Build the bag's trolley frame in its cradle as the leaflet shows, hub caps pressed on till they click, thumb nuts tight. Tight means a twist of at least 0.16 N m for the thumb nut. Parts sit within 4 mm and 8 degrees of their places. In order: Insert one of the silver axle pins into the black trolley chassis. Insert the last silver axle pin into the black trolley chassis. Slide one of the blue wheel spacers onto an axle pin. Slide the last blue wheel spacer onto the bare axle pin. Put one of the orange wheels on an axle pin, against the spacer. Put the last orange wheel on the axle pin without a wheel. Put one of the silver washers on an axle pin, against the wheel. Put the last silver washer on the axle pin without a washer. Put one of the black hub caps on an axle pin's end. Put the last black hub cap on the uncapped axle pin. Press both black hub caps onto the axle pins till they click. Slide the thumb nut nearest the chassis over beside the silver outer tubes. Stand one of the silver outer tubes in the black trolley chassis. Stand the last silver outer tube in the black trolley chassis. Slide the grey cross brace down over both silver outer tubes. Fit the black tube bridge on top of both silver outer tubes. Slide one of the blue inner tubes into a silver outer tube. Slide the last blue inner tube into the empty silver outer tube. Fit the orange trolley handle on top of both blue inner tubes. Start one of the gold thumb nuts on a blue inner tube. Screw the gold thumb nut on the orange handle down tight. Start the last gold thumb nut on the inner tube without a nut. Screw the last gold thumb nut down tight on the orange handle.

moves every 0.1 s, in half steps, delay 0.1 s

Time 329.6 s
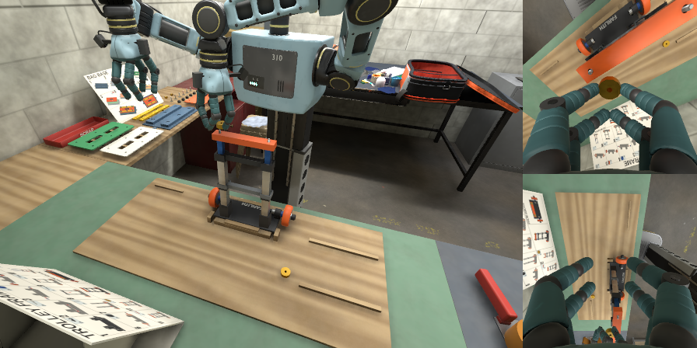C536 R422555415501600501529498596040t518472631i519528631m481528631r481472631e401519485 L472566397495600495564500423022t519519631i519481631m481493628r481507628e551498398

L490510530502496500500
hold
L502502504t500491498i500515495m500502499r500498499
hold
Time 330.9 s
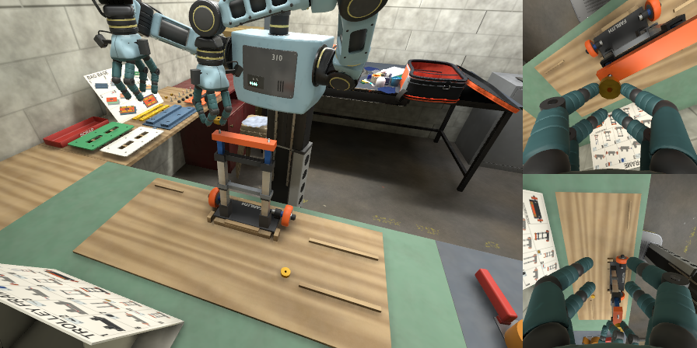C536 R422554414501600501529498596040t518472631i519528631m481528631r481472631e401519485 L470567402495600496566500425023t519519631i519480631m481490628r481511628e548496401

Li500516494
hold
L504500502
L504506502
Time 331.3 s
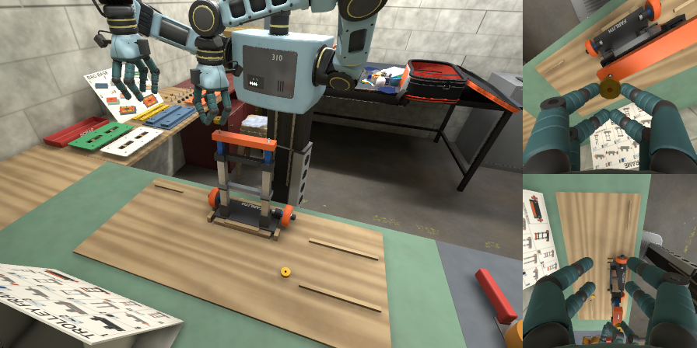C536 R422554414501600501529498596040t518472631i519528631m481528631r481472631e401519485 L470567402495600496566500425022t519519631i519481631m481493627r481507627e548496401

L504510502t500491497i500514495m500501500r500499500
L504514502
L504514502500500502500
L504514502t500492498i500513496m500500499r500500499
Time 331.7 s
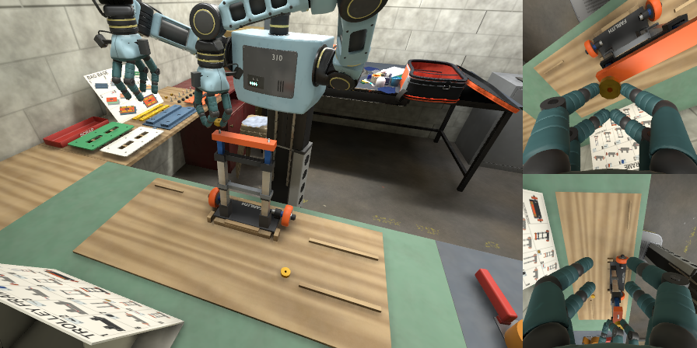C536 R422554414501600501529498596040t518472631i519528631m481528631r481472631e401519485 L470569402495600496566500425022t519519631i519481631m481493628r481507628e547497401

L504512500i500512496m500499500r500501500
L502512500
L502514502i500513495m500501500r500499500
L502514502
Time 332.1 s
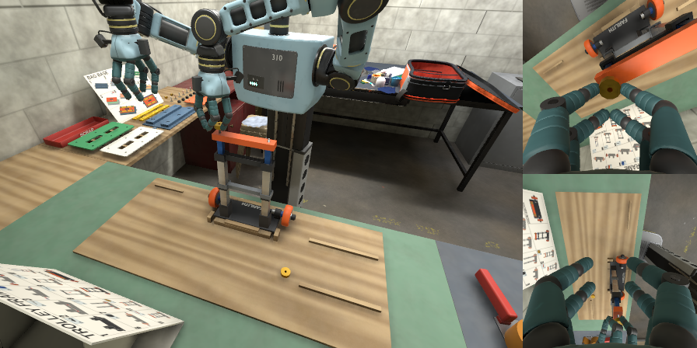C536 R422554414501600501529498596040t518472631i519528631m481528631r481472631e401519485 L470571402494600496566501425022t519519631i519481631m481492627r481508627e547497400

hold
hold
Li500512496m500499500r500501500
Lt500493497i500511496
